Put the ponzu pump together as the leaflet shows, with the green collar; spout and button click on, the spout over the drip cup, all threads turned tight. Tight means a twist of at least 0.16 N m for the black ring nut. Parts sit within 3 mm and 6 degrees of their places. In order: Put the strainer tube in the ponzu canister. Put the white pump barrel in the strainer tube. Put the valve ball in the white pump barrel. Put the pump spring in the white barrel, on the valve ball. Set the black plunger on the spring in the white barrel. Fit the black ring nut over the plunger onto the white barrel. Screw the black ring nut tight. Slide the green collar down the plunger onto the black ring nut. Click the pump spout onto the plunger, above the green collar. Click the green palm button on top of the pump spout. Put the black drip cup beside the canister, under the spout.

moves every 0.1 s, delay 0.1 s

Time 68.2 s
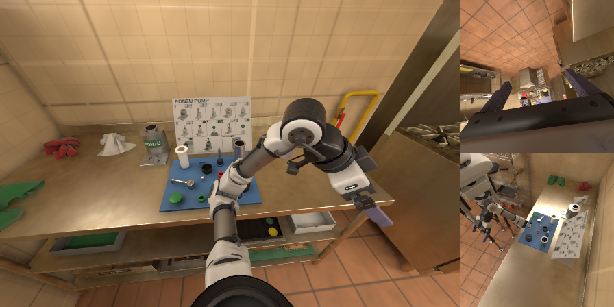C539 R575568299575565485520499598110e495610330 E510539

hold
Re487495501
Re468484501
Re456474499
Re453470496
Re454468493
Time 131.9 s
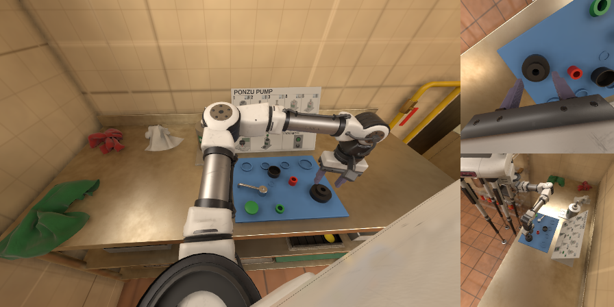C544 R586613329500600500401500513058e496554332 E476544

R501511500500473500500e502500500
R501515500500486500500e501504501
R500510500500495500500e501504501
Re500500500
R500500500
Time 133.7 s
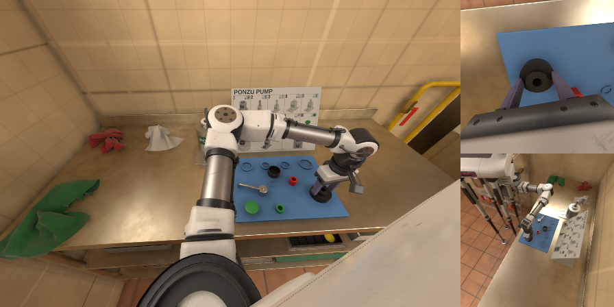C544 R587624329500600500402500479058e497556333 E476544

hold
hold
hold
R500497500
R500486500500499500490
R497474502500496500500
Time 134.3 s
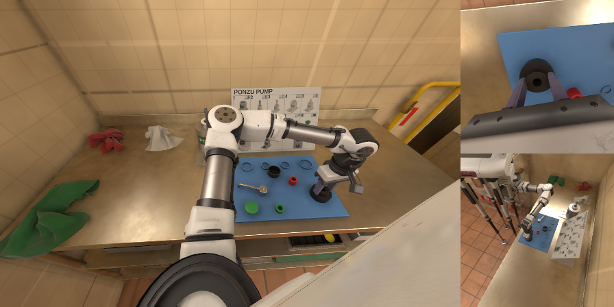C544 R587624329500600500402500479043e497556333 E476544

R483470511500487500500e482482495
R467472522500479500500e467479493
R457475527500476500500e458495496
R454477529500475500500e457503496
R453478531500475500500e460497492
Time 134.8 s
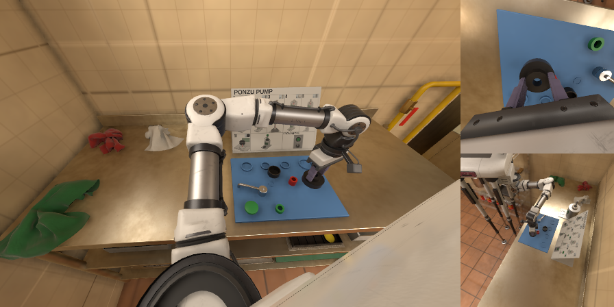C544 R574609337500600501411500454043e484550331 E476544

R453478530500475501500e462488487
R453477530500475501500e465487485
R454477530500475500500e468489485
R454478530500475500500e471489484
R453478530500475500500e475488484
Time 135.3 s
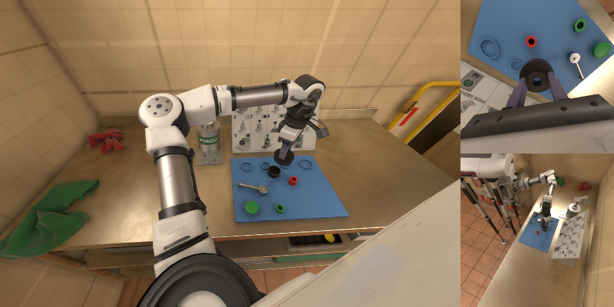C544 R549597353500600500443500418043e463546324 E476544

R453477530500475500500e478489484
R453477530500475501500e482489485
R454478530500476501500e486490487
R454478530500476500500e489491489
R453478530500475500500e492491490
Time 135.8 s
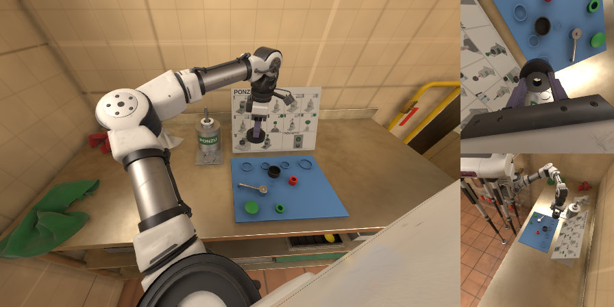C544 R523585369500600500487500401043e452540316 E476544

R453477530500475501500e496491492
R453477530501475501500e500492496
R454478530501475501500e503494498
R453478530500475501500e508495502
R454478530500475501500e513496506
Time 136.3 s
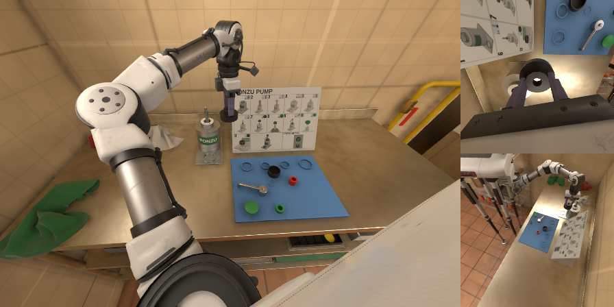C544 R497572386500600500534500406043e450536312 E476544

R457481529501475501500e516498508
R461487526501476501500e518501510
R474503517500485501500
R487517509
R495515504
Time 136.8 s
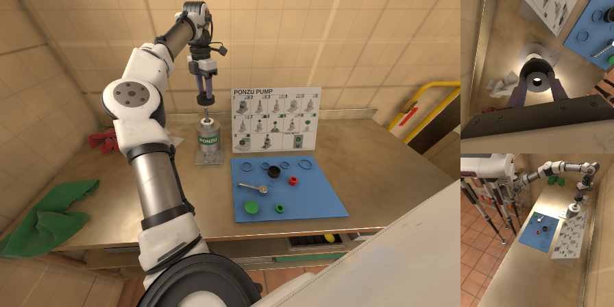C544 R475565399500600499570499428043e457536316 E476544

hold
hold
hold
R502508501501500499500
R503515502
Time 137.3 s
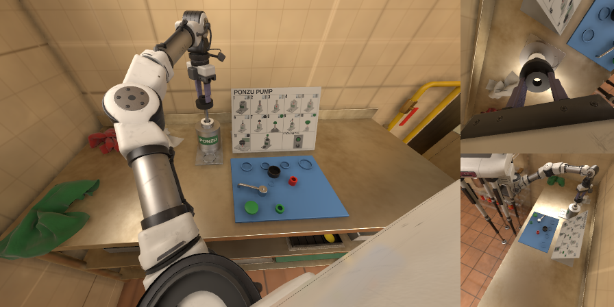C544 R474569400499600499570500428043e456538317 E476544

R501518501
R501517500
R500511500
hold
hold
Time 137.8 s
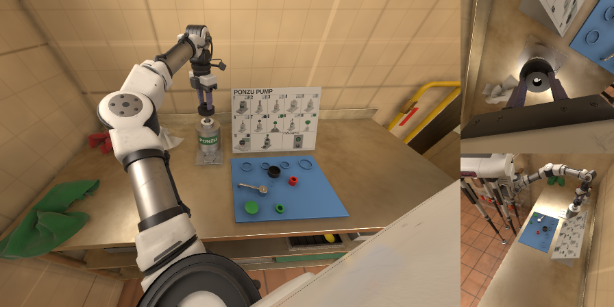C544 R475577401500600500570500428043e452541316 E476544

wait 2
R500500500
R500501501
R500502501
R500503500
R500504499
R500505500
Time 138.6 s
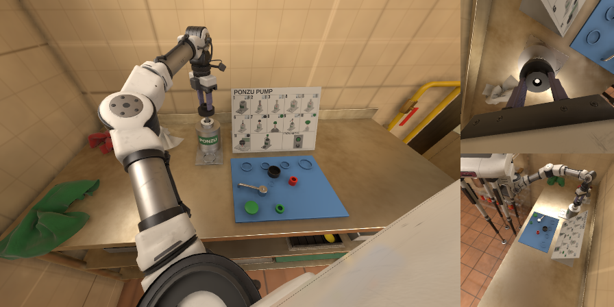C544 R475578401500600500570500428043e452542316 E476544

R500504500
hold
R500504500499500500500
hold
hold
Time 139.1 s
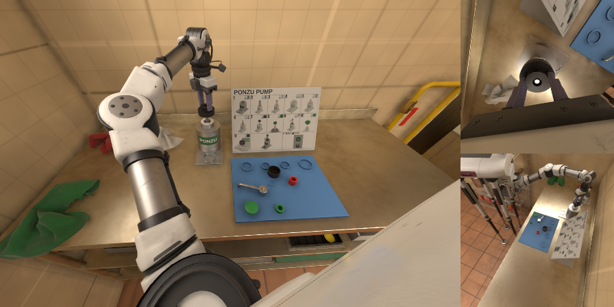C544 R475578401500600500570500429043e451542317 E476544

R500499500
R500496500
R500495500
Re502495499
hold
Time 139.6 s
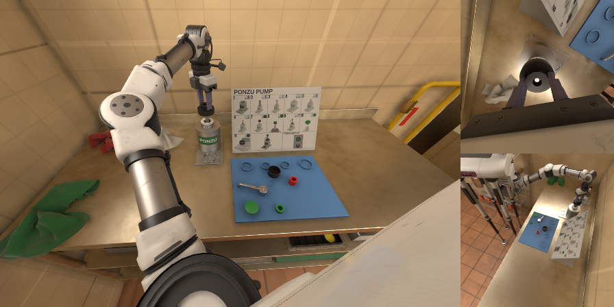C544 R475577401500600500570500429043e452542317 E476544

hold
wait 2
R500501500
R500503500
R499503500
R499503500
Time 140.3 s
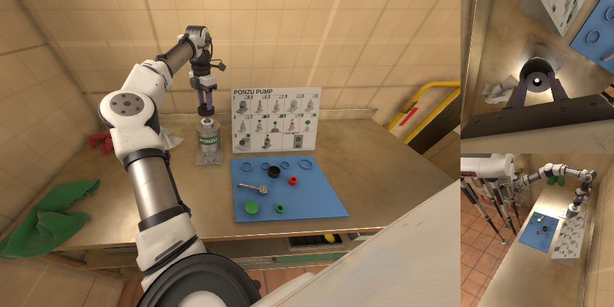C544 R475577401500600500570500428043e452541316 E476544

R500504500
R500505500
hold
hold
hold
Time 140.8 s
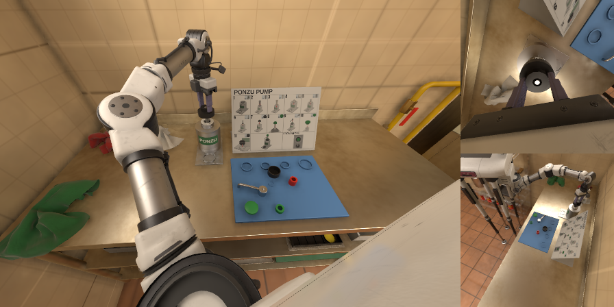C544 R474579401500600500570500429043e451542316 E476544

R500511500
R500521500
R499520500
R500514500
R500510500
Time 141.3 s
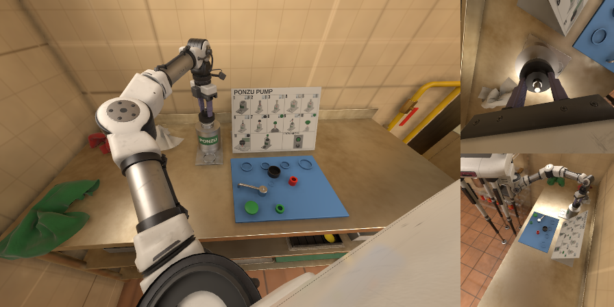C544 R474586401500600500570500428043e449544316 E476544

R500509500
hold
hold
R501502500500517500500e500499499
R500502500500535500500
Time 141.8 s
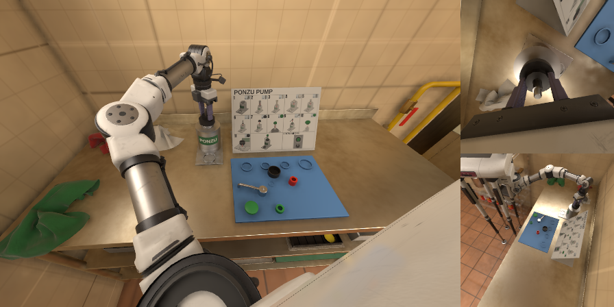C544 R474589401500600500570500429043e448546316 E476544

R500502500500547500500
R500502500500554500500e498506502
R500502500500557500500
R500502500500557500500e498505501
R500502500500557500500
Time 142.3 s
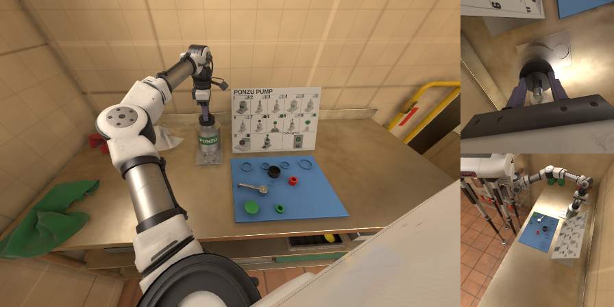C544 R474589401500600500491500400043e447548317 E476544

R500502500500557500500e498505501
R500502500500557499500
R500502500499558499500e499506501
R500502500499558500500
R500502501500557500500e499505501
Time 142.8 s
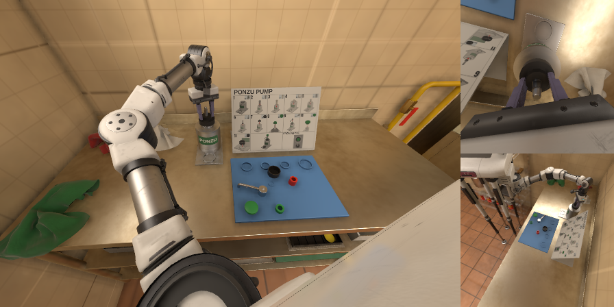C544 R474589401500600500408500460043e446551317 E476544

R500502501500557500500
R500502501500558500500e500504502
R500502501500558500500
R501502501500557500500e500504501
R501502501499557500500
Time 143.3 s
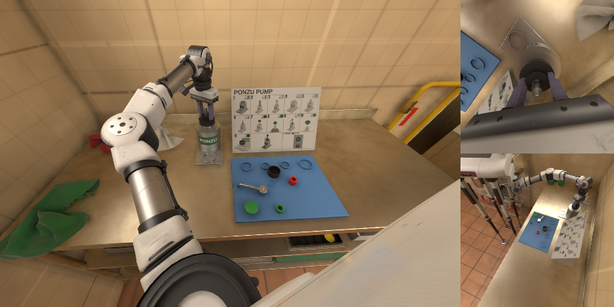C544 R474590401500600501421500561043e446554318 E476544

R501502501499558500500e502502502
R501502501499558499500
R501502501499557499500
R501501501499557499500e502503502
R501501501499558500500
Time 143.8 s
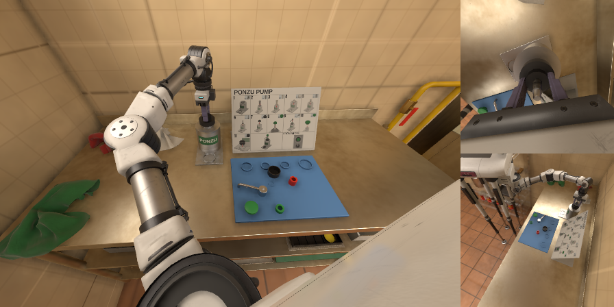C544 R474590401500600500516500599043e446556319 E476544

R501502501499558500500e502503502
R501501501499555500500
R501501501499546500500
R501501501499534500500e502499500
R501501501500518500500
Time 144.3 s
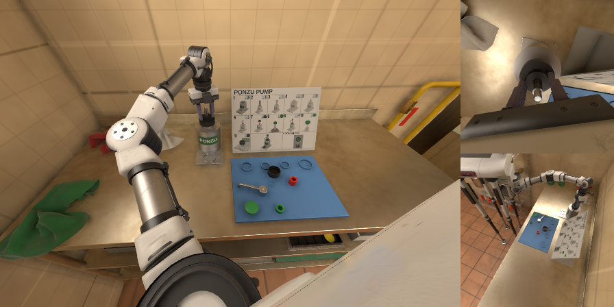C544 R474590401500600500592500540043e446557319 E476544

R501501501500506500500
hold
hold
R501501501500501500512
hold
hold
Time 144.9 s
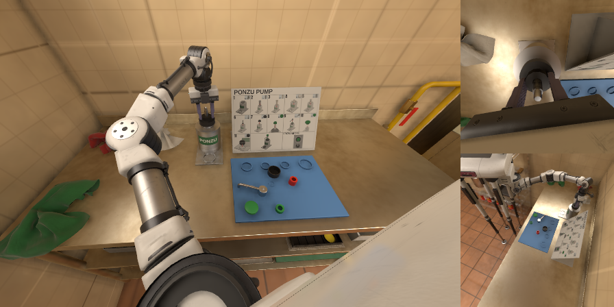C544 R474590401500600500597500525043e446557319 E476544

hold
hold
hold
R500499500
R500497500
R500496500500491500500
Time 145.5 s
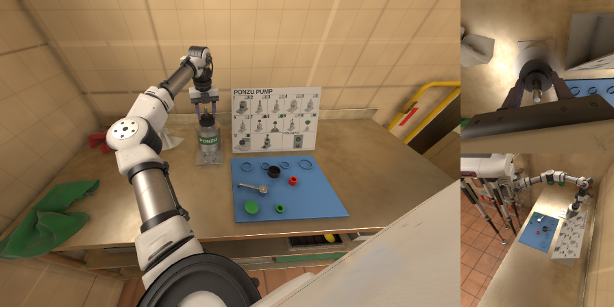C544 R474590401500600500597500524055e446557319 E476544

R500497500500475500500
R500499500500461501500
R500500500500451501500e500496498
R500500500500446500500
R499500500500444500500
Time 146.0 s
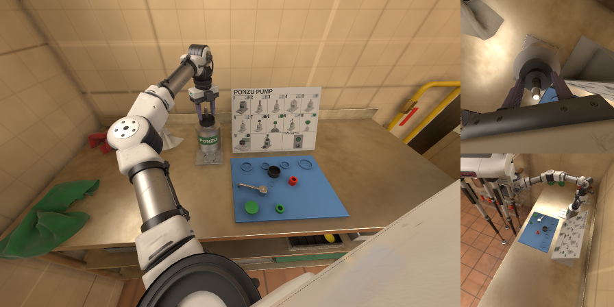C544 R474589401500600500571500570055e447556319 E476544

R500501500500444500500e500496499
R500500500500444500500
R500499500500444500500
R499500500500444500500e499497498
R499501500500445500500
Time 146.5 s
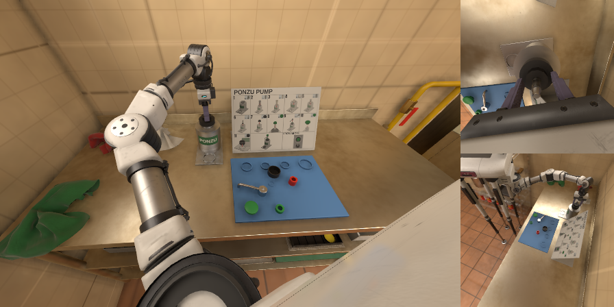C544 R474589401500600500473500596055e447555319 E476544

R499500499500445501500e500496498
R500500500500444500500
R500500500500444500500e500495498
R500500500500444500500
R501499500500444500500
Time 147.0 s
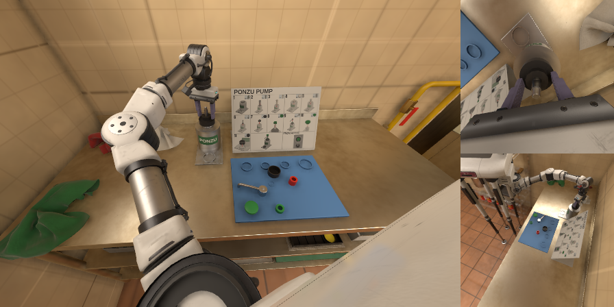C544 R474589401500600500403500525055e446552318 E476544

R501500500500444500500e501495499
R500501500500445500500
R499500499500445500500e500494498
R500500500500444500500
R500500500500444501500
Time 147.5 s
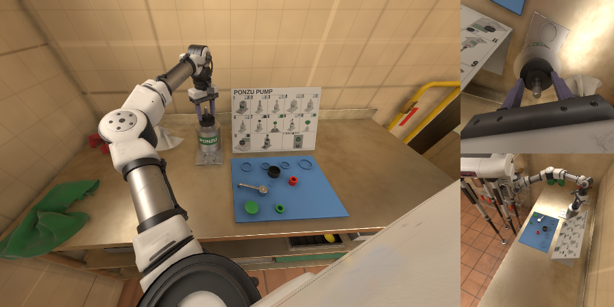C544 R474589401500600500430500428055e447550317 E476544

R501500500500444500500e501494498
R500500500500444500500
R500500500500444500500e502493498
R500502500500448500500
R500501500500455500500
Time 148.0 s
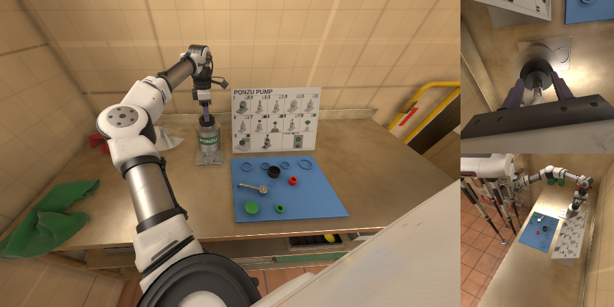C544 R474589401500600500529500404055e448547317 E476544

R500501500500468500500
R500500500501485500500
R500500500
hold
hold
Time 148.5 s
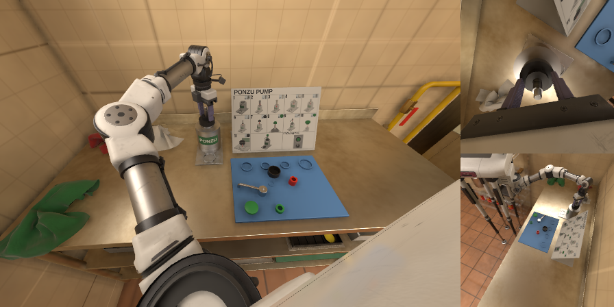C544 R474590401500600500570500429055e447546316 E476544

hold
hold
hold
R501500500
hold
hold
hold
R500500500500500500481
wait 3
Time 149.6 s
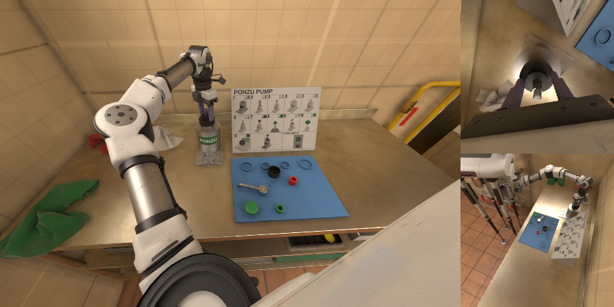C544 R474590401500600500570500428055e447546316 E476544

hold
hold
R500501500499509500500e502498500
R500502499499525500500
R500503499500540500490
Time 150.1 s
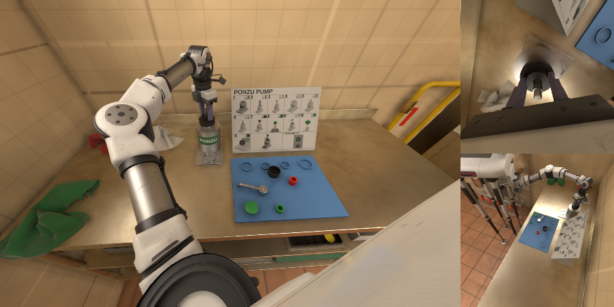C544 R474590401500600500566500425043e448546316 E476544

R500503499500550500500e497506501
R500503499500555500500
R499503500500556500500
R499503500499557500500e499506501
R499503500499557500500
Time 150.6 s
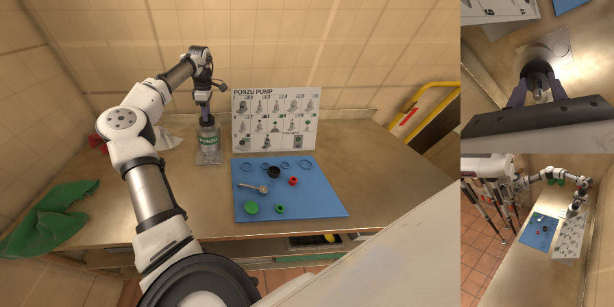C544 R474590401500600501481501402043e446549317 E476544

R499503500500557500500e498504501
R499503500499557500500
R499503501499557500500
R499503501499557500500e500506501
R499503501500557500500
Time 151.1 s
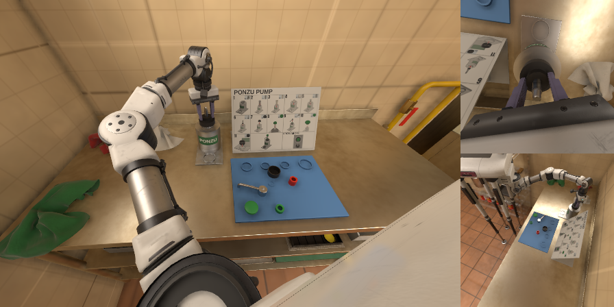C544 R474590401500600500404500470043e446552318 E476544

R499503502500557500500e500504501
R500503502500557500500
R500503502500557500500
R500503502500557500500e501503503
R500503502500557500500
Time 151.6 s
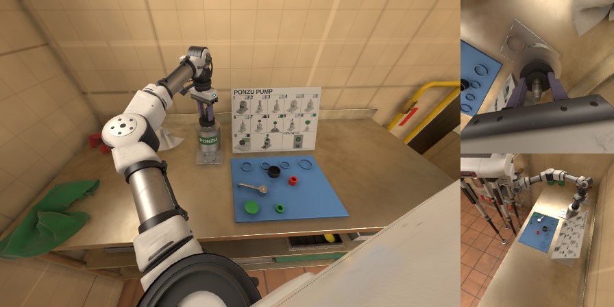C544 R474590401500600500428500570043e446554318 E476544

R501503502500557500500e501503502
R501503502500557500500
R501503502499557500500e502504502
R501503502499557500500
R502503501499557500500e501503501
